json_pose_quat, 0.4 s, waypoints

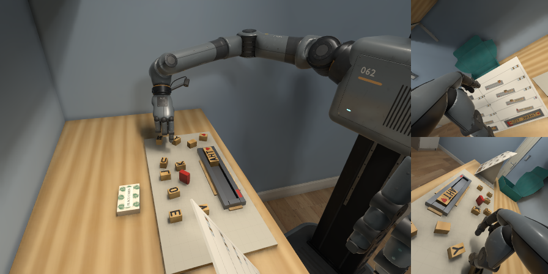R 527 -438 65, 0 0 -100, 39 92 0, 22, tips 17 20 123, 26 73 125, 6 44 75, -13 40 67. L 558 210 340, 0 0 -100, -100 0 0, 96, tips 17 13 122, 29 -106 123, 6 -107 125, -18 -107 121. Base. Camera 794 233 509, -45 -72 -53, -86 51 4
{"right": {"position": [0.527, -0.438, 0.065], "rotation": [0.000, -0.200, -0.980, 0.001], "gripper": 0.022, "thumb": [0.017, 0.020, 0.123], "index": [0.026, 0.073, 0.125], "middle": [0.006, 0.044, 0.075], "ring": [-0.013, 0.040, 0.067]}, "left": {"position": [0.558, 0.210, 0.340], "rotation": [0.000, -0.707, 0.707, 0.000], "gripper": 0.096, "thumb": [0.017, 0.013, 0.122], "index": [0.029, -0.106, 0.123], "middle": [0.006, -0.107, 0.125], "ring": [-0.018, -0.107, 0.121]}, "base": [0.000, 0.000, 0.000]}

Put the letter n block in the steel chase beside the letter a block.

{"right": {"position": [0.548, -0.480, 0.061], "rotation": [-0.005, -0.378, -0.926, 0.000], "gripper": 0.023, "thumb": [0.017, 0.019, 0.123], "middle": [0.006, 0.043, 0.074], "ring": [-0.013, 0.041, 0.066]}}
